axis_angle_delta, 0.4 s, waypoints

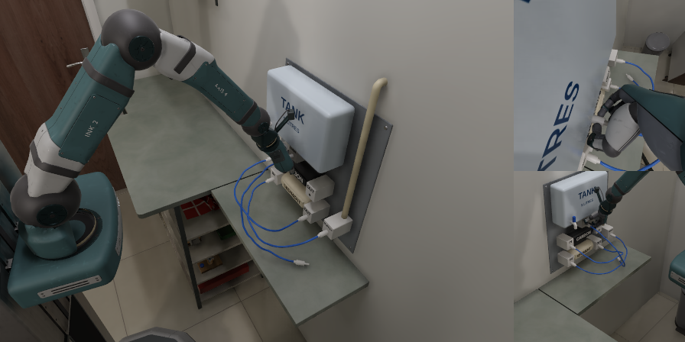R 654 173 1128, 49 66 -56, 10 -69 -72, 7, tips 17 31 106, 18 62 109, 7 45 62. Camera 287 -561 1775, 26 71 -65, 94 -34 0

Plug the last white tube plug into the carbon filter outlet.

position: -0.7 -1.7 0.8; rotation: -0.54 -0.31 0.78 6.4; gripper: 1.7; thumb: 0.0 -0.7 0.0; index: -0.1 0.8 -0.2; middle: -0.1 -0.1 1.0
